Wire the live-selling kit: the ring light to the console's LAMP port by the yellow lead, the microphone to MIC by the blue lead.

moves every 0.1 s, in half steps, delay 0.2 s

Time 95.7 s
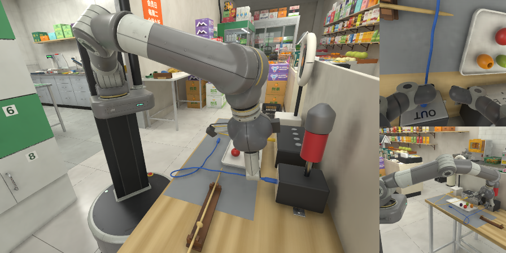C523 R539575358525595521519474595017t500479658i530624657m500519660r470625657e436480386

R466498620484436496500
R466500620485438494500
R468500621487436491500
R467498618488436489500e471470512
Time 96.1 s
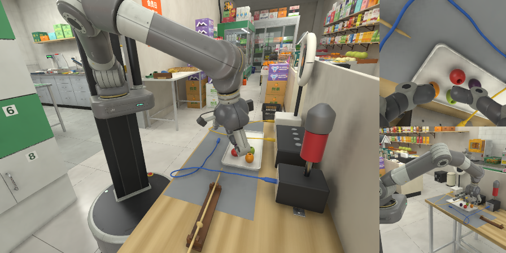C523 R530575388518597518465489593020t500477658i530625657m500521660r470625657e429467391

R470502608490442488500
R473510594492450489500
R481520569496462491500
R489526537500480496500
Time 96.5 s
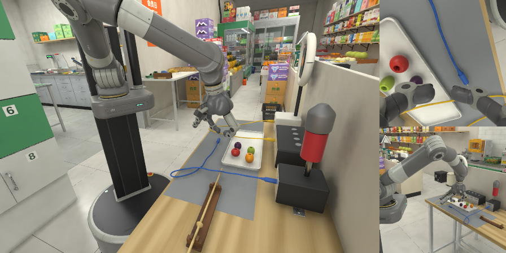C523 R524575409519597517431501572020t500477658i530625657m500521660r470625657e424461394

R496524512503494499500
R499512502
hold
R500500500500500500500
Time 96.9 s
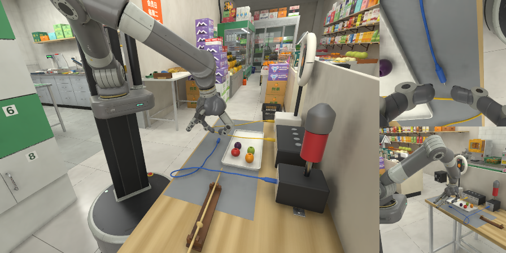C523 R522580416519596518422504562020t500477658i530625657m500521660r470625657e425463392

hold
R500506500
R498514499499500502500
R497522496
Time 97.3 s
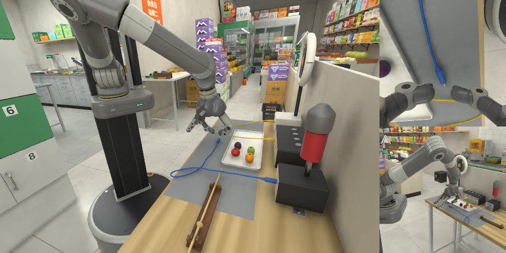C523 R522581416519596518422504562020t500477658i530625657m500521660r470625657e425463392

R499528497
R498528499
R500522500
R496516503
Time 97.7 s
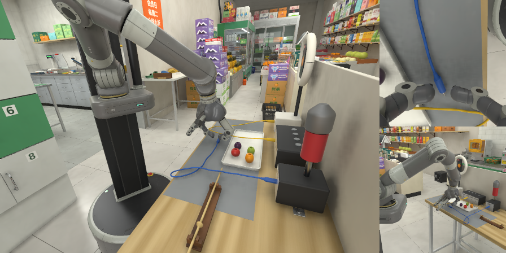C523 R522586416519597518422503562020t500477658i530625657m500521660r470625657e427465391

R491508504
R487502507
R487502507
R494506503
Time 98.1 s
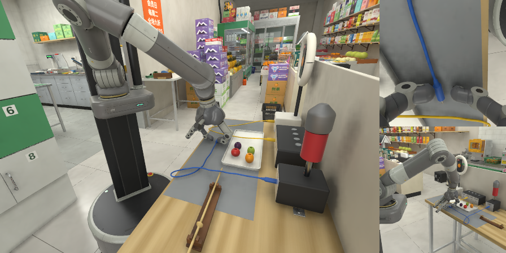C523 R521589417519597518422504562020t500477658i530625657m500521660r470625657e427466391

R501510498
R504512497t500506500m500495500
R504510497m500496501
R503512499
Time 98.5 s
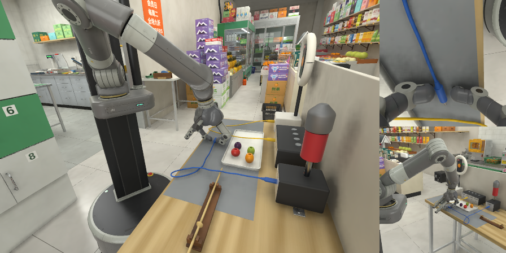C523 R520590417519597518422504562019t500478657i530625657m500520659r470625657e428466391

R500514500t500503501m500497502
Rt500502501m500497502
Rt500497501
Rt500500499i500499501m500497499
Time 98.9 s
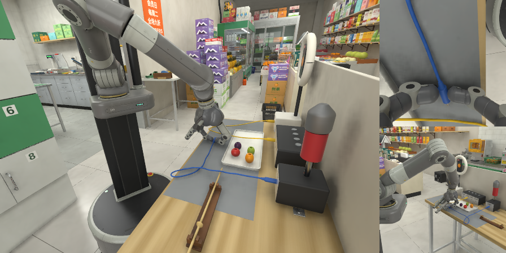C523 R520590417519597518422504562009t500483657i530625657m500516659r470625657e428466391

Rt500506496i500494505m500488494r500496503
Rt500513493i500493506m500480488r500492506
Rt500514493i500493506m500479488r500492507
Rt500514494i500492506m500479489r500492506
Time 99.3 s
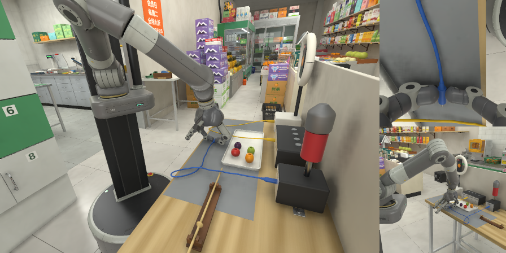C523 R520590417519597518422504562006t500484655i530621660m500513656r470621660e428466391

R500500500i500492506r500492506
R500482500i500492506r500491506
R503456504500502500500t500514493i500492505m500478487r500497502
R506432510501506503500t500513494i500492505m500481489r500501499
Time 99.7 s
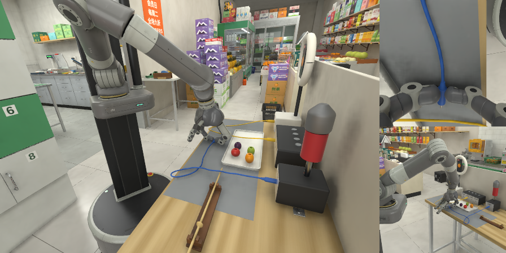C523 R521588417519597518422504562004t500485656i530611668m500512658r470605672e428466391

R516416522502516505500t500509495i500492505m500485492r500501499
R528404533503526508500t500508496i500492505m500487493r500502499
R536398544501532512500t500509495i500494503m500484491r500504497
R540394548502536513500t500511494i500498501m500481489r500506496
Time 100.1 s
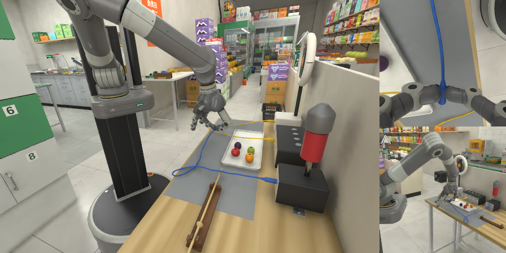C523 R524571421517597517430501571004t500486657i530603673m500513659r470601674e426456398

R546394549507540513500t500513492m500479486
R551396545510546515500t500514491i500499500m500477484
R560426523517552516500t500515490i500499500m500476483
R569474489525558513500t500516490i500498500m500474483
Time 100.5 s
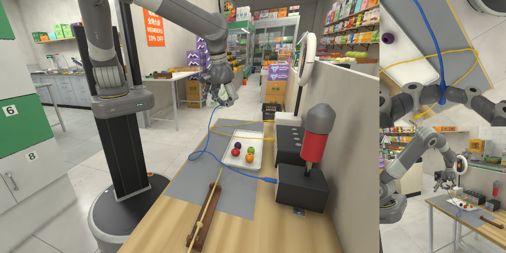C523 R534548432513598516455491589004t500485657i530600675m500513659r470602674e432447411

R565528453532558508500i500497501e541564452
R552566428531550501500e525578432
R538584416526542498500e512580430
R531586408522540496500
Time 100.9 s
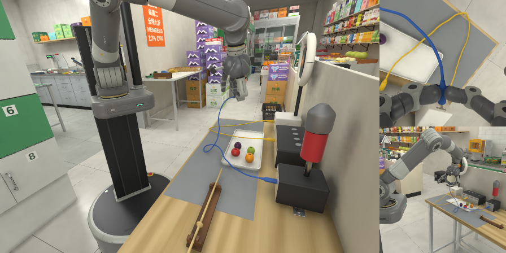C523 R547550424515594531496470595004t500485657i530597675m500512659r470602674e441458404

R526584403521538495500
R518578397519538494500
R517570403514534494500
R517564416512528495500
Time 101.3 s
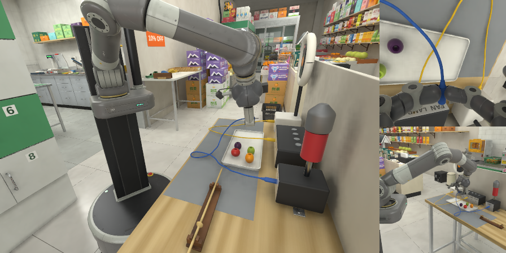C523 R554567404527588539522454586004t500485657i530596676m500512659r470602674e442475392

R519552438508520497500
R520540463
R516526483499504497500
hold
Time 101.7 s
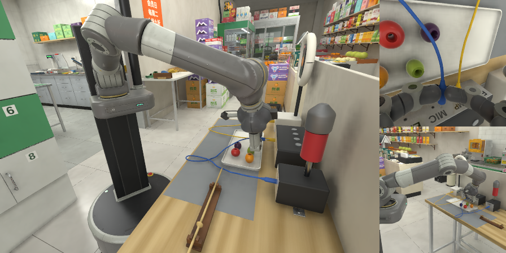C523 R559579391534584541534448578004t500485657i530596676m500512659r470602674e444487387

Rt500514492i500497501m500479486
Rt500510494i500494503m500483490r500503498
Rt500507496i500495502m500488493
R503504499i500498501r500504497
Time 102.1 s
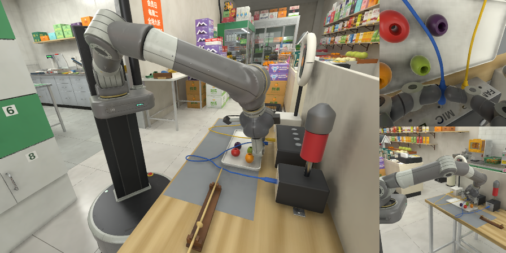C523 R559580390536584540534448578004t500485657i530592677m500512660r470602674e445488386

R505508498503498504500i500501499r500505497
R507512499504496505500
R510512498504496505500i500503499r500506496
R509508496
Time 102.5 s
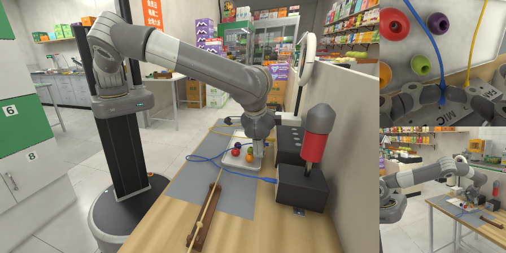C523 R560582390533584543534447578004t500485658i530592677m500512660r470605672e447490387

R509504496502498501500
R511500497
R511498497
R506500497
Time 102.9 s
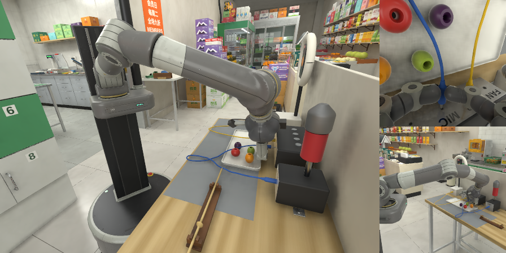C523 R562582389532584544533447578004t500485657i530594677m500512660r470603674e451494388

R504500497t500509495m500485491
Rt500511494m500482489
Rt500513493m500480487
Rt500514492m500478485
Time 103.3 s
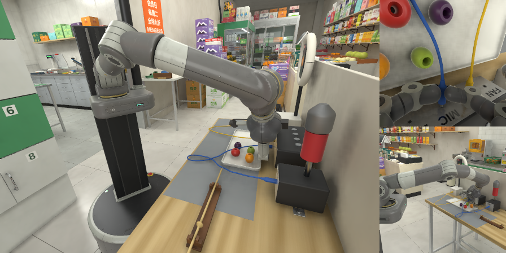C523 R563582389532584544533447578004t500485657i530594677m500512660r470603674e451494388

R506498497t500516490m500474482
R509498496m500474481
R512498495t500517489m500473481
R510498494
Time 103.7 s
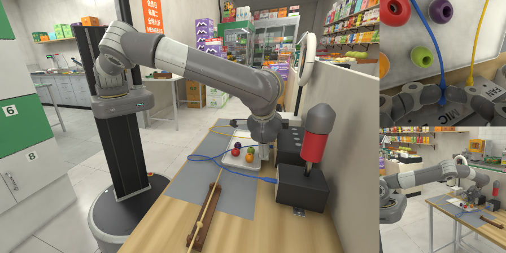C523 R563582389531584544533447578003t500486658i530594677m500512660r470603674e452495388

R514496491
R516496491
R519496490
R518496491
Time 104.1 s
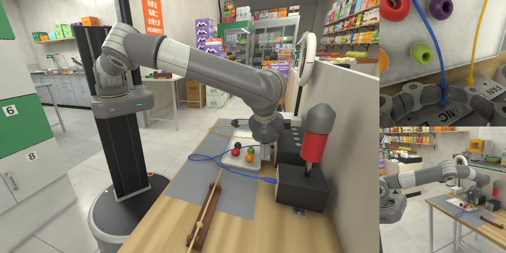C523 R564582388531584544534447578003t500486658i530594677m500512660r470603674e454496389

R516496491
hold
hold
hold
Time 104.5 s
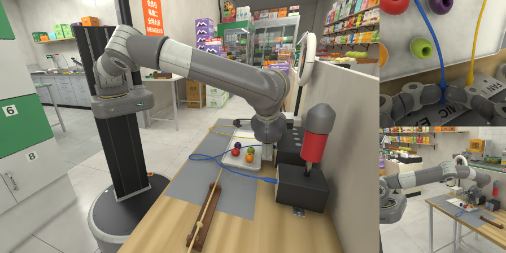C523 R565582388531584545534446578003t500486658i530594677m500512660r470603674e455497390

R507498495
R503500499
R500500500
R497500501
hold
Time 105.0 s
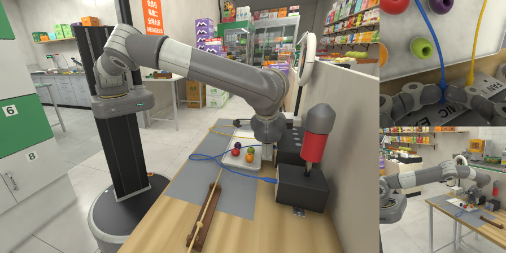C523 R565582388532584544533447578003t500486658i530594677m500512660r470603674e454496389

Rt500514491i500499500m500478485r500504497
Rm500478486
Rt500515490m500476484r500505497
Rt500512493m500480488r500505497
Rt500504498m500493497r500502499
Rt500499500m500501500r500498501
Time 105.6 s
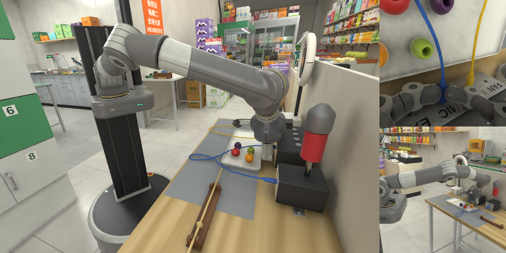C523 R565582388532584544533447578003t500486658i530593677m500512660r470604673e454496389

Rt500498500m500502500
Rt500496500m500503500
Rt500495500m500504500r500498501
Rt500494500i500514493m500505500r500511493
Rt500496500i500521489r500517488
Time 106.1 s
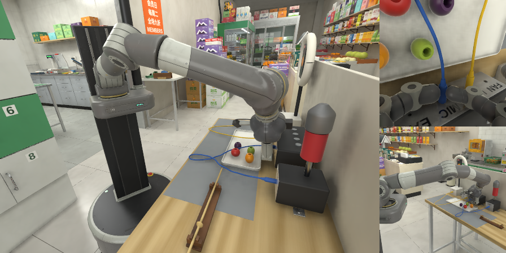C523 R565582388532584544533447578010t500482658i530593677m500516660r470602674e454496389

Rt500498500i500520488m500502500
Ri500516489r500510492
R498498499i500512490r500509492
R491486495i500509493r500509492
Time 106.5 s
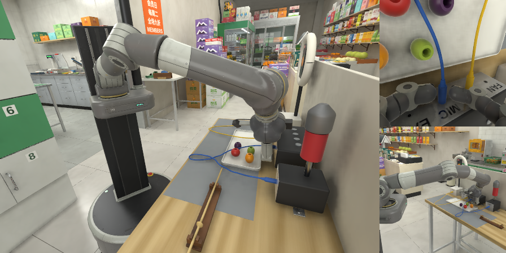C523 R565582388532584544533447578017t500479658i530613666m500519660r470614666e454496389

R479472493i500506495r500509492
R461456497494500503500r500507494
R445446505488500505500t500496500m500504500r500503497
R432436518482500509500t500487501m500512500r500505496
